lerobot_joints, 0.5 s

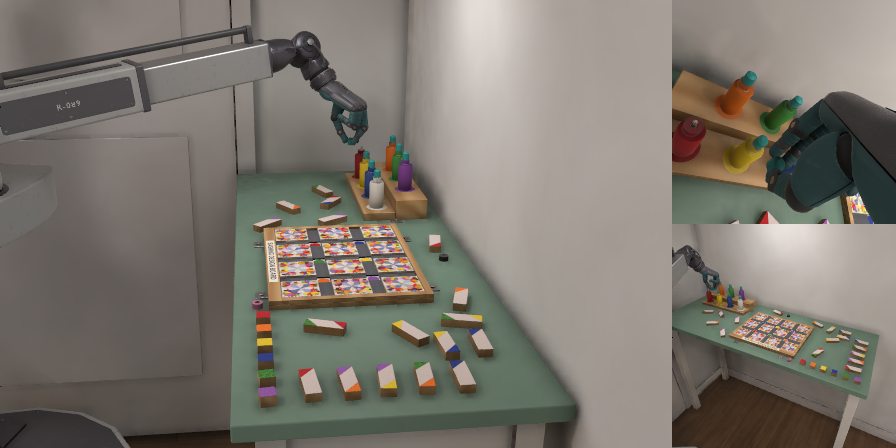R joints -43 97 267 -28 -72 49, 706 509 138, 0 -1 -100, 100 -7 0, 8, tips 16 36 121, 24 60 122, 7 58 123, -8 29 68, -17 31 60. Torso joints 550. Base. Camera 988 -1243 557, -17 93 -34, 98 18 0
{"j1.pos": -42.7, "j2.pos": 96.8, "j3.pos": 266.9, "j4.pos": -27.8, "j5.pos": -72.2, "j6.pos": 49.5, "grip.pos": 9, "thumb_x.pos": 15.6, "thumb_y.pos": 35.8, "thumb_z.pos": 121.2, "index_x.pos": 23.8, "index_y.pos": 59.9, "index_z.pos": 122.1, "middle_x.pos": 6.6, "middle_y.pos": 57.8, "middle_z.pos": 122.7, "ring_x.pos": -8.1, "ring_y.pos": 29.5, "ring_z.pos": 67.6, "little_x.pos": -17.1, "little_y.pos": 30.8, "little_z.pos": 60.2, "t1.pos": 550.3, "forward.pos": 0.0, "left.pos": 0.0, "turn_left.pos": 0.0}

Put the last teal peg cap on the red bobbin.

{"j1.pos": -45.3, "j2.pos": 95.6, "j3.pos": 321.0, "j4.pos": -22.7, "j5.pos": -66.3, "j6.pos": 39.7, "grip.pos": 0, "thumb_x.pos": 15.2, "thumb_y.pos": 41.4, "thumb_z.pos": 119.2, "index_x.pos": 23.3, "index_y.pos": 58.2, "index_z.pos": 121.4, "middle_x.pos": 6.3, "middle_y.pos": 52.4, "middle_z.pos": 120.2, "ring_x.pos": -8.7, "ring_y.pos": 29.6, "ring_z.pos": 65.7, "little_x.pos": -16.3, "little_y.pos": 31.0, "little_z.pos": 61.3, "t1.pos": 550.2, "forward.pos": 0.0, "left.pos": 0.0, "turn_left.pos": 0.0}
